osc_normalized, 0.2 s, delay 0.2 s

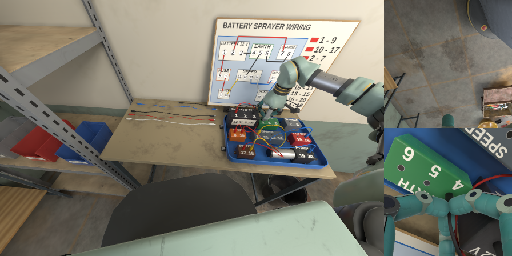R 482 -447 73, 1 1 -100, 18 98 1, 2, tips 0 -7 131, 8 4 132, -9 4 132. L 219 385 325, 0 0 -100, 0 -100 0, 142, tips 0 82 147, 71 -41 147, -71 -41 147. Base. Head -10 50. Camera 98 -11 530, 63 -11 -77, -17 -99 0

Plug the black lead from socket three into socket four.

[0.002, -0.003, 0.010, 0.000, 0.000, 0.000, 0.69, 0.000, -0.047, 0.011, 0.057, 0.030, 0.024, -0.055, 0.030, 0.024, 0.001, -0.007, 0.002, 0.000, 0.000, 0.000, -1.00, 0.000, 0.000, 0.000, 0.000, 0.000, 0.000, 0.000, 0.000, 0.000, 0.000, 0.000, 0.000, 0.000, 0.000]
